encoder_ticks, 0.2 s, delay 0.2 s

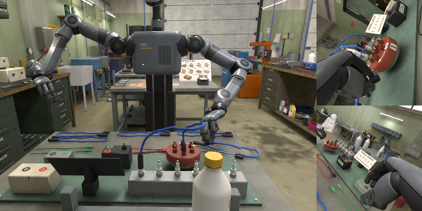R joints 3 120 -59 102 32 52 60, 425 -473 227, 16 38 -91, 81 48 34, 24, tips 17 27 124, 25 67 124, 6 67 124, -13 40 67. L joints 8 66 -43 105 -11 -11 45, 575 251 97, 52 5 -85, -64 68 -35, 7, tips 16 -40 123, 25 -65 125, 6 -63 124, -14 -43 56. Torso joints 724. Base. Camera 1361 107 473, -96 -8 -28, -8 100 -1
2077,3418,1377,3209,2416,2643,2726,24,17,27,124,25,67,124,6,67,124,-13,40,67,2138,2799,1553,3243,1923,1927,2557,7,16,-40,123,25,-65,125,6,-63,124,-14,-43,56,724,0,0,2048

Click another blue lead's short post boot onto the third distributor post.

2077,3417,1377,3209,2416,2643,2726,24,17,27,124,25,67,124,6,67,124,-13,40,66,2151,2773,1581,3185,1856,2078,2461,0,20,-64,112,24,-50,120,6,-51,119,-13,-42,57,724,0,0,2048
